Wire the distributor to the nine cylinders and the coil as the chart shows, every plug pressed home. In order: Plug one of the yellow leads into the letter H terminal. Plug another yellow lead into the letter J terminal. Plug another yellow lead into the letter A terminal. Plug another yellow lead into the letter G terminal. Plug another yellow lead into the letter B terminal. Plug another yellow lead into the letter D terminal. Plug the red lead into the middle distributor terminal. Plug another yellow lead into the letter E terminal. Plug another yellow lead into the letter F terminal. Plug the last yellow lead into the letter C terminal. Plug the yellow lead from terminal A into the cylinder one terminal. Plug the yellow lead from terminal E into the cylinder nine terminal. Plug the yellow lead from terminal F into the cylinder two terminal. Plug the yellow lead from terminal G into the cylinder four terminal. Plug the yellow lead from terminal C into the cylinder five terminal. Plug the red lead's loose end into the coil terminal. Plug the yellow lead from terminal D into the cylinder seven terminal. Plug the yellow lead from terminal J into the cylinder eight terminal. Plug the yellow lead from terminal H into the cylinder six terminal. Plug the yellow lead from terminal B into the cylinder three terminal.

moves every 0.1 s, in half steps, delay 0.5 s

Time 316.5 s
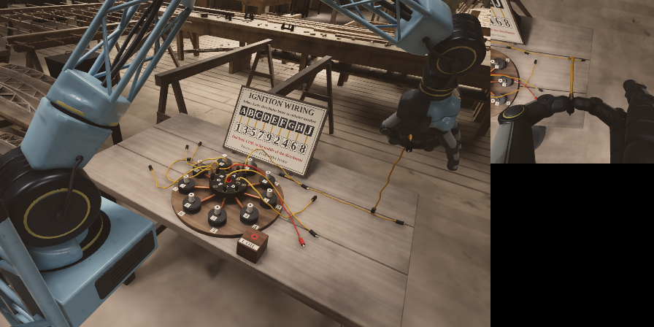C534 R607588403524591534589494454005t500483656i530599675m500511659r470595676e482488394

R434530403523494492500
R434532403521496493500
R434532403523494495500
R435532401524494493500e545518446
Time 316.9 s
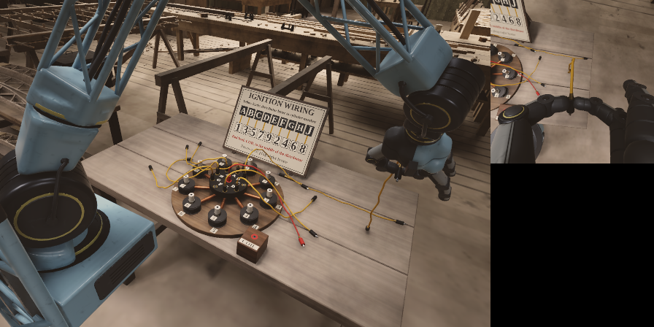C534 R593595383530582549589494456005t500483656i530599675m500511659r470595676e477478377

R437532403524494493500e552526444
R435532404523494492500e558532439
R434532403523496492500
R434534400524496493500
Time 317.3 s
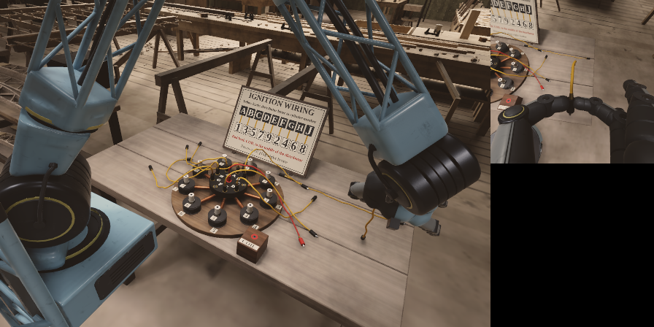C534 R580600365533572561590495457005t500483656i530599675m500511659r470595676e478475362

R434534403523494495500
R435534407523494495500
R437534414523494495500
R445534437521494496500
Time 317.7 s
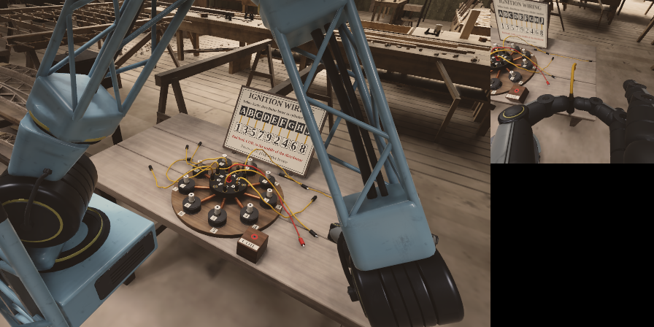C534 R564607342535557574592495460005t500483656i530599675m500511659r470595676e487480350

R454536467518496496500e542556440
R462542512518496496500
R466548552518496496500e528540462
R472552577516496496500e518534464
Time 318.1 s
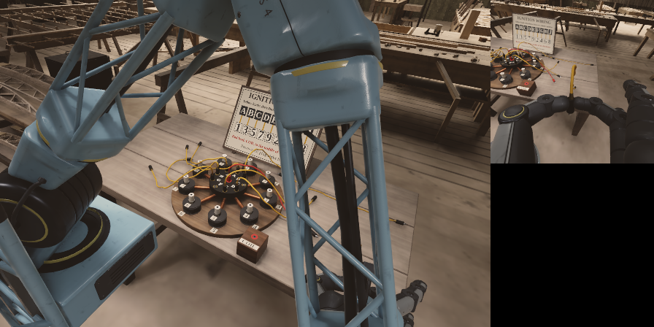C534 R550614322536542583592497462005t500483656i530599675m500511659r470595676e500489332

R471554589516496496500
R473558598516496496500t500515491m500476484
R474560603516498496500
R473558604514498497500
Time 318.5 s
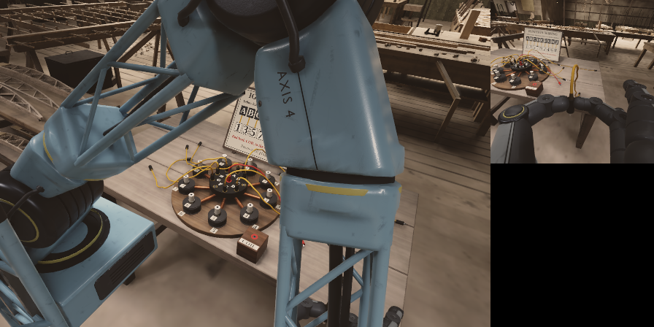C534 R541622319535528589593498464005t500483656i530599675m500511659r470595676e509501318

R471558603513498496500
R473558604510498496500
R473556604510498499500e550578529
R471546603507498499500e543568536
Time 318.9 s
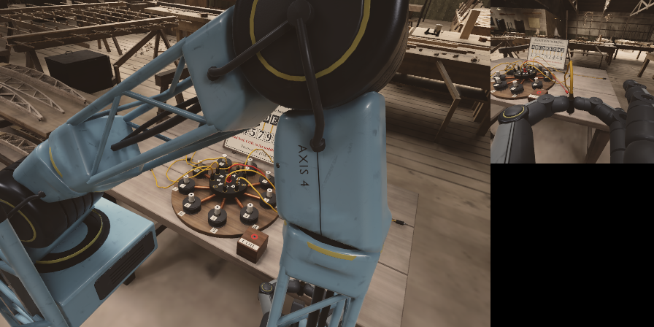C534 R536632336534517592594499466005t500483656i530599675m500511659r470595676e515511313

R471534603507498499500e536556540
R471518606e525540549
R470510610503500500500e522528557
R471506606501500499500
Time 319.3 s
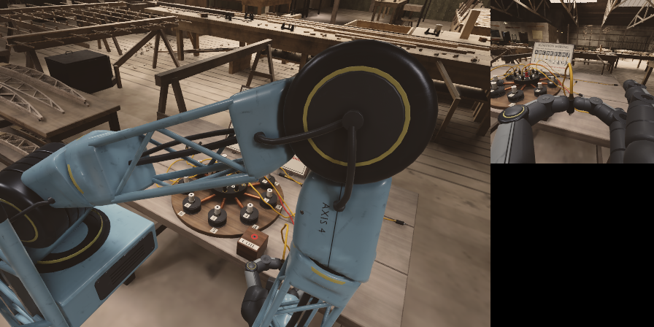C534 R529645361533506594594499467005t500483656i530599675m500511659r470595676e526526314

R474508591
R483514566
R488522545
R492530527
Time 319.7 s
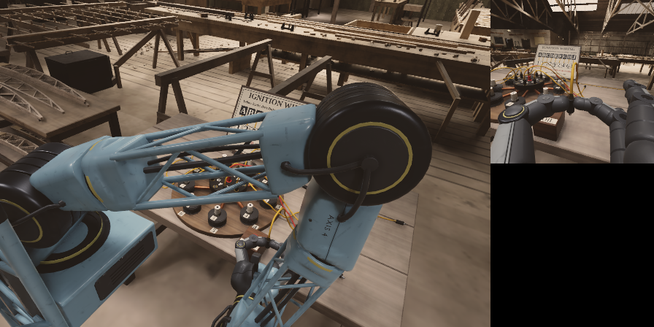C534 R523651384533501595595500467005t500483656i530599675m500511659r470595676e534539323

R494534517
R497534511
R498532507
R500526503
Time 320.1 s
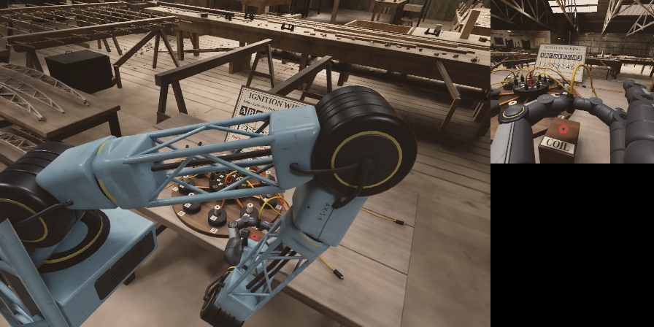C534 R519654402532500595595500468005t500483656i530599675m500511659r470595676e538545334

R499520501
R500514500
R500510500
R500506500
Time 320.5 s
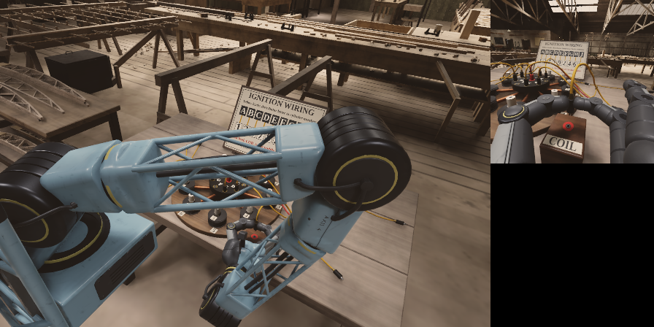C534 R518661405532500595595500468005t500483656i530599675m500511659r470595676e540553336

hold
R499502499
hold
R500500500
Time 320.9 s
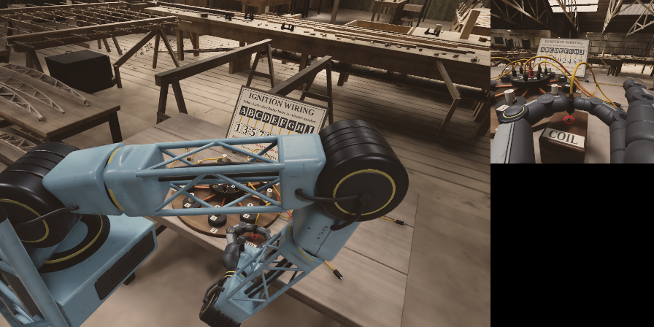C534 R518665405532500595595500468005t500483656i530599675m500511659r470595676e541559336

hold
hold
R500502503
R500506506
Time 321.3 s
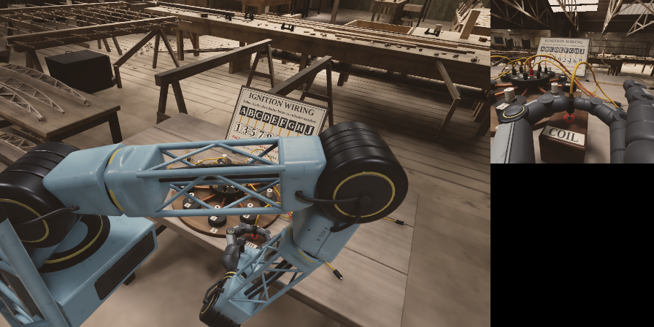C534 R518666405532500595595500468005t500483656i530599675m500511659r470595676e542559336

R500508506
R500508503
R499508501
R499508501
R500510500
R500510500
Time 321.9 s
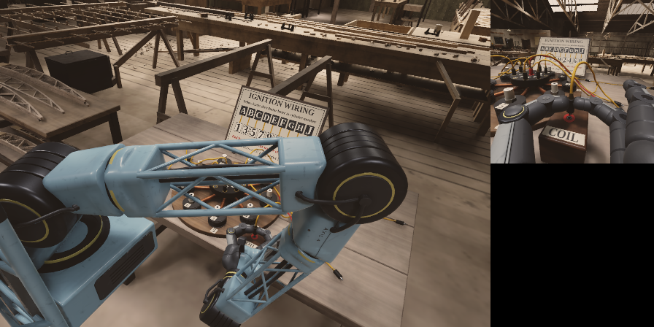C534 R518667406532500595595500468005t500483656i530599675m500511659r470595676e542560337

R500512500
R500516500
R500514500t500516490m500476485
R500512500
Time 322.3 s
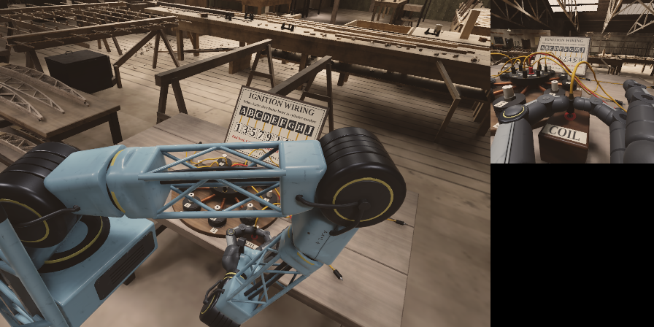C534 R518668406532500595595500468005t500483656i530599675m500511659r470595676e542562337

R500508500
R500508500
hold
hold
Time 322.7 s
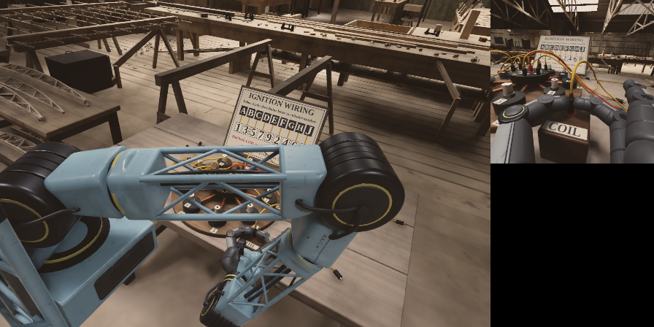C534 R518670406532500595595500468005t500483656i530599675m500511659r470595676e543565337

R500504500t500509495m500486493
R500500500t500501500m500498500
Rt500499500m500499500
Rm500500499
R500500503494500503500t500499499m500500499
R500500503489500505500t500499499m500501499e495470521
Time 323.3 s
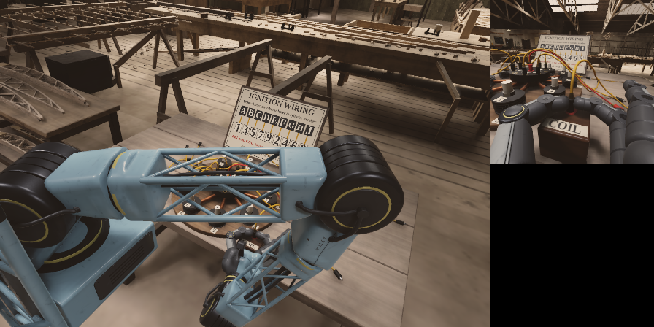C534 R518671406532500595595500468005t500483656i530599675m500511659r470595676e543565337

R500500503483500505500t500496500m500504500
R500500503479500507500t500491502i500512492m500511500r500514493
R500498500473500509500t500488501i500515491m500514500r500520489
R500498500467500509500t500493501i500516490m500509500r500522486
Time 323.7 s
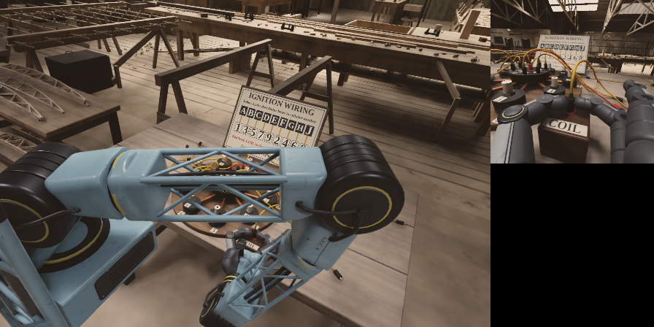C534 R518671406532500595595500468008t500481657i530599675m500513660r470595676e543565337

R499498501462500512500t500498500i500514489m500503500r500516489
R500500503459500515500t500502500i500508493r500511491
R500498503456500515500r500507494
R500498503453500515500t500501501i500503497
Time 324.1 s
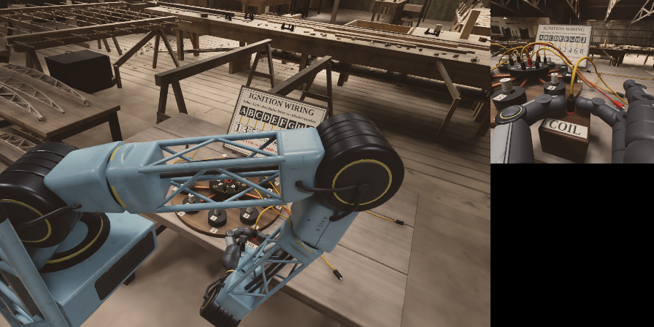C534 R518672407532512594595500468016t500478657i530601674m500517660r470597675e541556341

R500498503452500516500r500505496
R500498503452500516500i500505496r500505496
R501498501449500516500
R501498504449500516500
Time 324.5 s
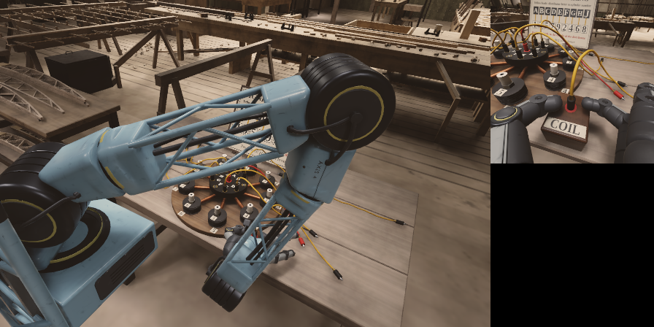C534 R517672406530539587595501468030t500472657i530617663m500525660r470622660e534536353

R501498504450500515500i500505496
R500498503450498515500i500505496e423440535
R500498503453498515500i500504496
R503498503457500513500
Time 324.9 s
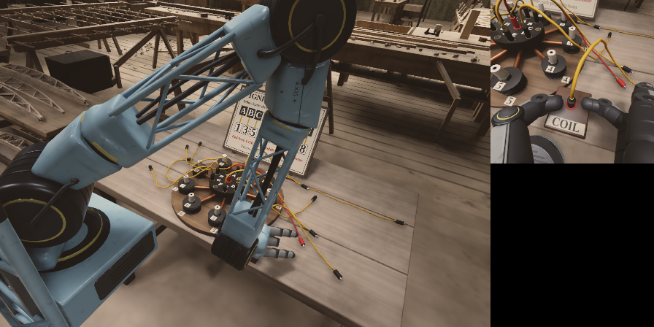C534 R517673406523568570595501468029t500473658i530615665m500525660r470622660e518511369

R503500503463500511500i500503497
R503500503467500509500
R501500501472500508500
R503500500477498508500
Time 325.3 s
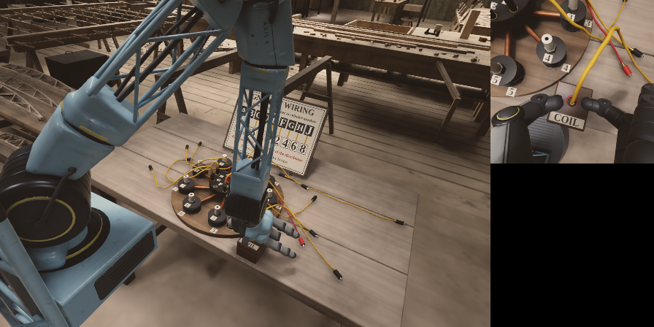C534 R517673406514590542595501468029t500473658i530622659m500525660r470624657e500495380

R501502501481498507500
R501502501484500507500
R499500504490500504500
hold
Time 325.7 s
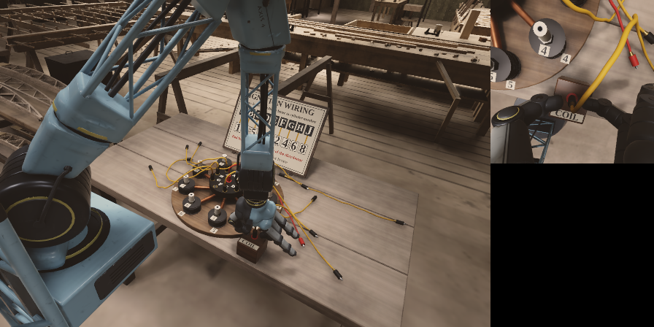C534 R517673406506598519595500467029t500473658i530621660m500525660r470625657e497492377

R500500500
hold
Rt500501500i500502498m500499501
Rt500505500m500496501
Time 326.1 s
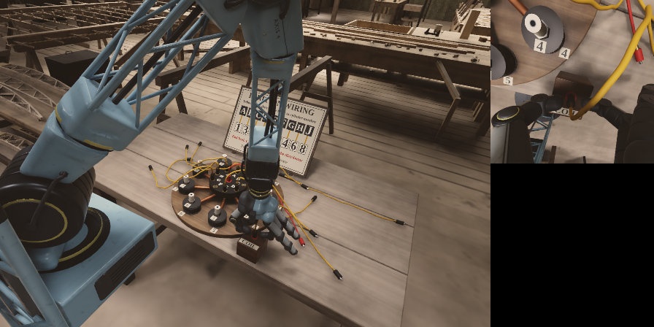C534 R517673405501600501595500468029t500473658i530622659m500525660r470625657e503495369

R499498499m500495500
Rm500495500
Rt500503500m500494500
Rt500503500m500495500
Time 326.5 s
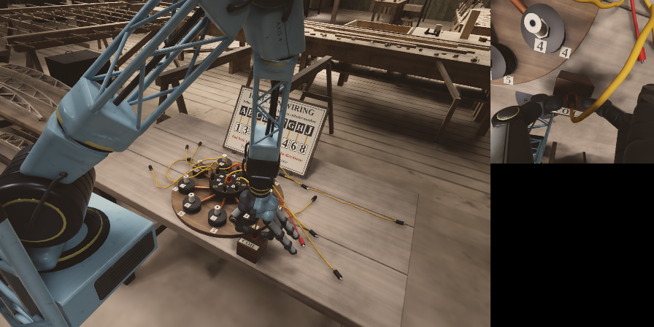C534 R517673406500600500595500468029t500473658i530622659m500525660r470625657e503495369

Rt500503500m500495500
Rt500504500m500494500
Rt500504500m500495500
Rt500501499m500500499
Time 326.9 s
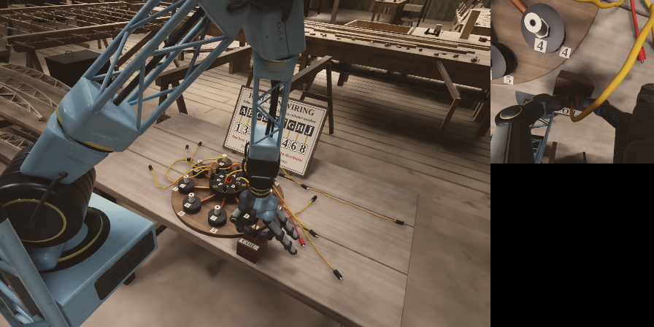C534 R517673405500600500595500468021t500477658i530621660m500521660r470625657e503495369

Rt500505496i500502498m500491494r500498501
Rt500511493i500498501m500481488r500495504
Rt500516490i500495504m500473482r500493506
Ri500493505r500492506
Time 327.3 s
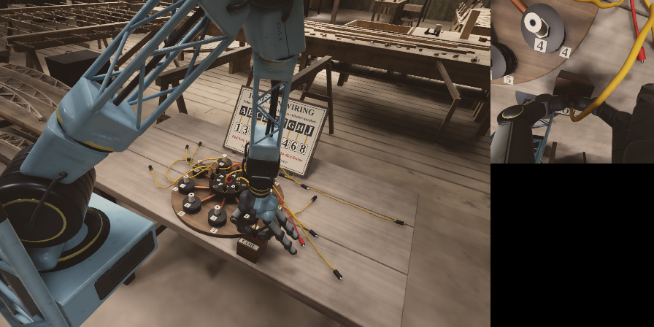C534 R517673405500600500595500468013t500480658i530621660m500515661r470625657e503495369

Rt500516491i500495504m500474483r500492506
Ri500496503r500492506
Rr500492505
Ri500499500r500492505
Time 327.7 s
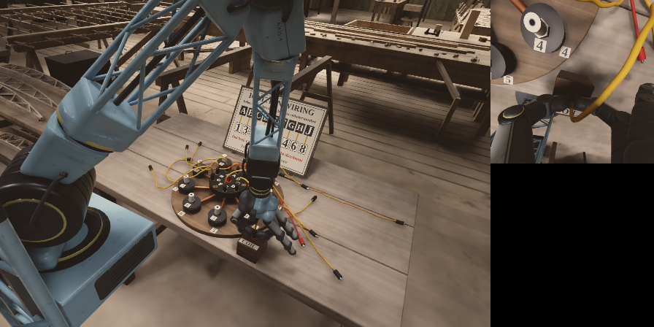C534 R517674405500600500595500468008t500482657i530618663m500513659r470621660e503495369

Ri500499501r500492505
Rm500473482r500492505
Ri500496502r500492505
Ri500498501r500493503
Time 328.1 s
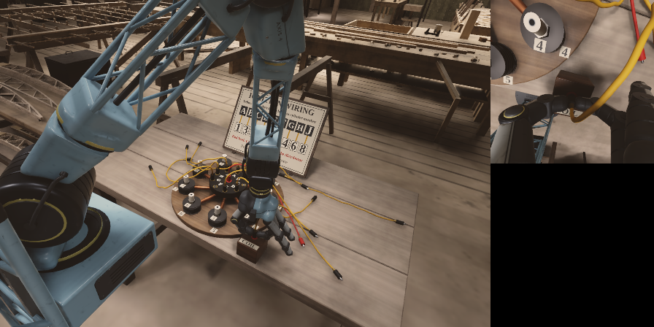C534 R517674405500600500595500468008t500482657i530609669m500513660r470613666e503495369

hold
Ri500496502r500497501
Rr500498501
hold
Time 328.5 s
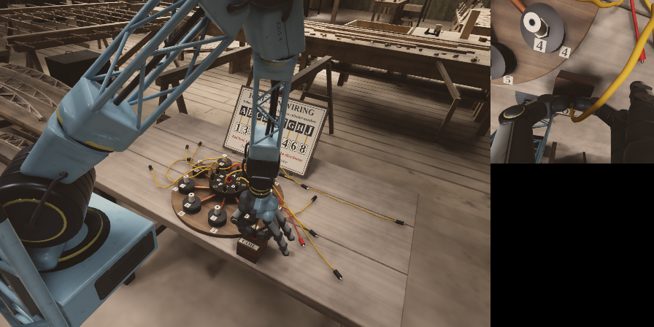C534 R517673405500600500595500468008t500483657i530608670m500513660r470602673e503495369

Ri500496502r500498501
R499496501
R499492501
R500488500i500497501
R500484500
